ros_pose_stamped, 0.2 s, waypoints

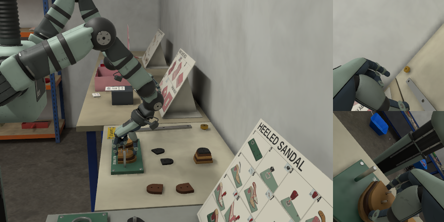R 397 -58 42, 0 3 -100, -100 2 0, 33, tips 13 6 105, 13 66 106, 5 38 53, -8 36 47. L 511 230 162, 33 0 -94, -94 0 -33, 40, tips 13 -3 104, 13 -75 105, 5 -36 62, -8 -34 55. Base. Camera 392 -1196 553, 12 94 -31, 99 -13 1
right_pose: {position: {x: 0.3971, y: -0.0583, z: 0.0419}, orientation: {x: -0.700, y: 0.714, z: 0.012, w: 0.009}}
right_gripper: {position: 0.0328}
right_thumb: {thumb_x: 0.0131, thumb_y: 0.0063, thumb_z: 0.1046}
right_index: {index_x: 0.0131, index_y: 0.0659, index_z: 0.1055}
right_middle: {middle_x: 0.0053, middle_y: 0.0376, middle_z: 0.0527}
right_ring: {ring_x: -0.0082, ring_y: 0.0357, ring_z: 0.0473}
left_pose: {position: {x: 0.5108, y: 0.2303, z: 0.1624}, orientation: {x: -0.698, y: 0.697, z: -0.117, w: 0.119}}
left_gripper: {position: 0.0399}
left_thumb: {thumb_x: 0.0126, thumb_y: -0.0032, thumb_z: 0.1043}
left_index: {index_x: 0.0125, index_y: -0.0749, index_z: 0.1052}
left_middle: {middle_x: 0.0051, middle_y: -0.0363, middle_z: 0.0619}
left_ring: {ring_x: -0.0081, ring_y: -0.0336, ring_z: 0.0549}
base: {forward: 0.0000, left: 0.0000, turn_left: 0.000}

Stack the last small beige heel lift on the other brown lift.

right_pose: {position: {x: 0.3971, y: -0.0583, z: 0.0419}, orientation: {x: -0.700, y: 0.714, z: 0.012, w: 0.010}}
right_gripper: {position: 0.0177}
right_thumb: {thumb_x: 0.0142, thumb_y: 0.0184, thumb_z: 0.1037}
right_index: {index_x: 0.0132, index_y: 0.0549, index_z: 0.1035}
right_middle: {middle_x: 0.0053, middle_y: 0.0376, middle_z: 0.0526}
right_ring: {ring_x: -0.0082, ring_y: 0.0353, ring_z: 0.0473}
left_pose: {position: {x: 0.5107, y: 0.2304, z: 0.1625}, orientation: {x: -0.698, y: 0.697, z: -0.117, w: 0.120}}
left_gripper: {position: 0.0403}
left_thumb: {thumb_x: 0.0126, thumb_y: -0.0033, thumb_z: 0.1043}
left_index: {index_x: 0.0126, index_y: -0.0755, index_z: 0.1052}
left_middle: {middle_x: 0.0051, middle_y: -0.0363, middle_z: 0.0621}
left_ring: {ring_x: -0.0081, ring_y: -0.0336, ring_z: 0.0550}
base: {forward: 0.0000, left: -0.0001, turn_left: 0.000}
